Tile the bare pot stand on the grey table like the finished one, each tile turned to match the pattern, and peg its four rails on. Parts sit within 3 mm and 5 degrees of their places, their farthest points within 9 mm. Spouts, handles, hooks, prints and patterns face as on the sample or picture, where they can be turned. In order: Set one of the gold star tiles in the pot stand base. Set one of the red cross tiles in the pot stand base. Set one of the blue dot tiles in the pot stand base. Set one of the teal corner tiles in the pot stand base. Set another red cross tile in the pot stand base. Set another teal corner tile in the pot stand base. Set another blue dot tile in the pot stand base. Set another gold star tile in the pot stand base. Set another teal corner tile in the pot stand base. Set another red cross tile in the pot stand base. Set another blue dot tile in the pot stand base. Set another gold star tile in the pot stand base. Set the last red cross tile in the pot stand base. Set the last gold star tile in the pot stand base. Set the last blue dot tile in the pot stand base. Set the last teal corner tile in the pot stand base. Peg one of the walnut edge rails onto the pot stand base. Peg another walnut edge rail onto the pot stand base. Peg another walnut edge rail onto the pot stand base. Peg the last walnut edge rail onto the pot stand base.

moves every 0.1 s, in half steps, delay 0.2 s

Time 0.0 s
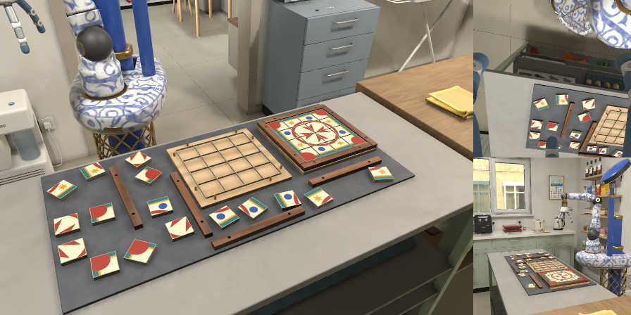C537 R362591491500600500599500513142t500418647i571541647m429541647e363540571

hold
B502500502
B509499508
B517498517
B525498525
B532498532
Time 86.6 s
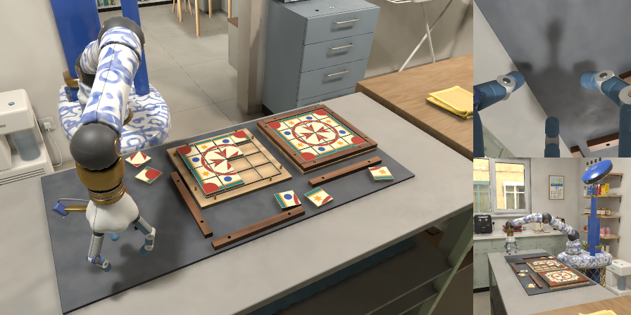C537 R447654375500600500546500589069t500457646i537521647m464521647e440578454

B500526500
B500531500
B500535500
B500540500
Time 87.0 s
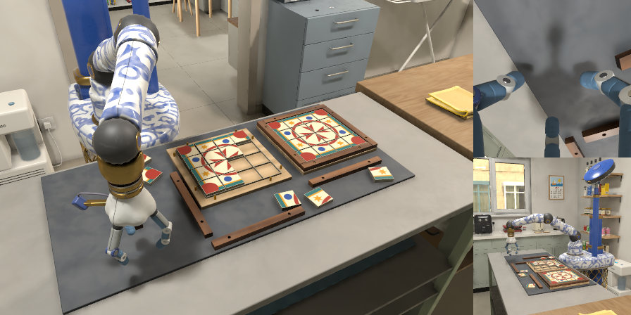C537 R456654380500600500546500589069t500457646i537521647m464521647e450578459

B501544500
B501547500
B500550500
B500553500
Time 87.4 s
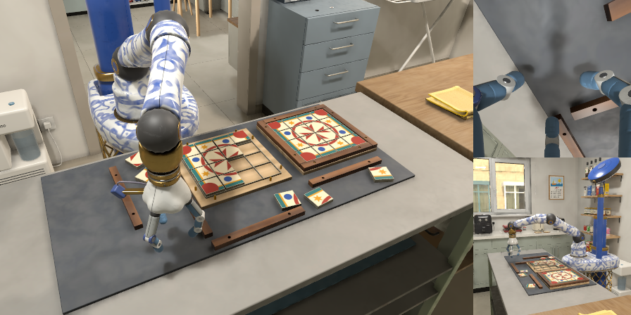C537 R476654389500600500546500589069t500457646i537521647m464521647e467578468

B500555500
B501556500
B501557499
B500557499
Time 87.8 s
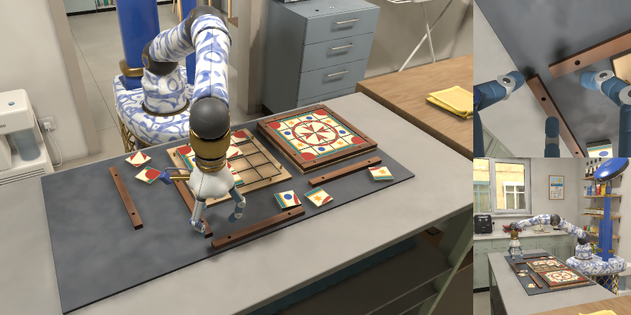C537 R498654400500600500546500589069t500457646i537521647m464521647e488578478

B500556500
B500555500
B500554500
B500551500
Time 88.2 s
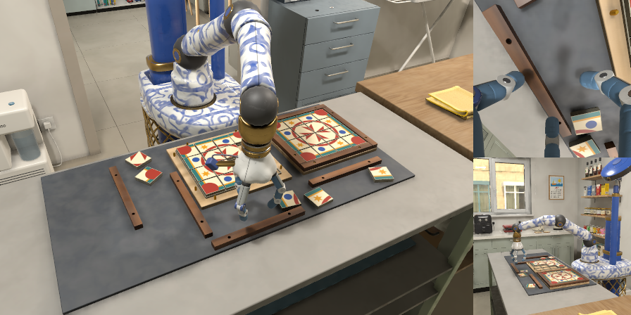C537 R520654411500600500546500589069t500457646i537521647m464521647e511578489

B501548500
B501545500
B500541500
B500536500
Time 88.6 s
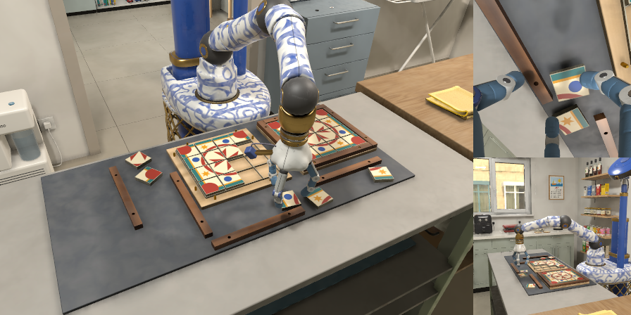C537 R539654420500600500546500589069t500457646i537521647m464521647e530578499

B500532500
B500527500
B500521500
B500516500
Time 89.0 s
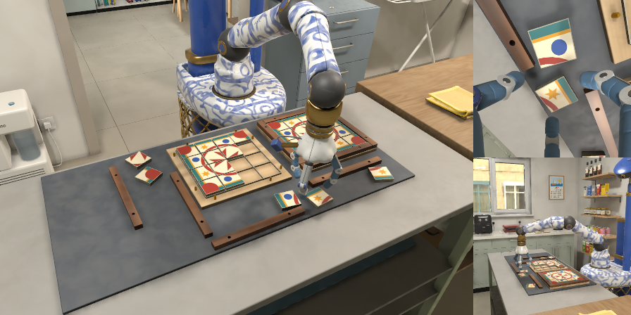C537 R550654426500600500546500589069t500457646i537521647m464521647e543578505

B500510500
hold
hold
hold
